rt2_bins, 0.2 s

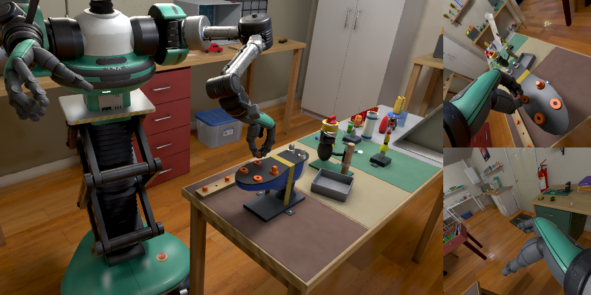R 527 -187 410, 63 56 -53, 70 -72 6, 96, tips 15 -12 123, 21 106 124, 4 106 125, -13 107 122, -28 104 102. L 506 262 185, -3 6 -100, -4 -100 -6, 6, tips 16 -36 124, 24 -56 125, 6 -58 125, -11 -43 56, -22 -42 51. Base. Camera 1135 -254 614, -75 47 -46, 51 86 5

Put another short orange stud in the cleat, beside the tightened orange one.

0 128 128 128 128 128 128 0 128 128 128 128 128 128 128 128 128 128 128 128 128 128 128 128 128 124 128 128 128 255 128 128 128 128 128 128 128 128 128 128 128 128 128 128 128 128 128 128
